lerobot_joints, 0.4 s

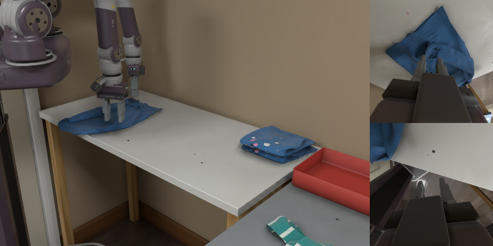R joints -39 25 57 96 -6 3 -18, 272 -16 113, -1 -1 -100, 90 -44 0, 41. L joints 29 45 42 82 20 17 -55, 373 337 81, -2 -13 -99, -11 -99 13, 28. Torso joints 851. Base. Camera 247 -1319 624, 19 90 -38, 98 -20 0
{"right_j1.pos": -39.4, "right_j2.pos": 25.2, "right_j3.pos": 56.9, "right_j4.pos": 95.6, "right_j5.pos": -5.9, "right_j6.pos": 2.9, "right_j7.pos": -18.5, "right_grip.pos": 43, "left_j1.pos": 29.0, "left_j2.pos": 44.8, "left_j3.pos": 42.0, "left_j4.pos": 81.5, "left_j5.pos": 20.0, "left_j6.pos": 17.2, "left_j7.pos": -54.7, "left_grip.pos": 30, "t1.pos": 851.1, "forward.pos": 0.0, "left.pos": 0.0, "turn_left.pos": 0.0}

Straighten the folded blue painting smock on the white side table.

{"right_j1.pos": -47.0, "right_j2.pos": 28.8, "right_j3.pos": 54.1, "right_j4.pos": 92.5, "right_j5.pos": 0.5, "right_j6.pos": 5.1, "right_j7.pos": -6.3, "right_grip.pos": 43, "left_j1.pos": 23.6, "left_j2.pos": 45.3, "left_j3.pos": 37.1, "left_j4.pos": 84.1, "left_j5.pos": 15.6, "left_j6.pos": 16.1, "left_j7.pos": -33.3, "left_grip.pos": 30, "t1.pos": 851.1, "forward.pos": 0.0, "left.pos": 0.0, "turn_left.pos": 0.0}
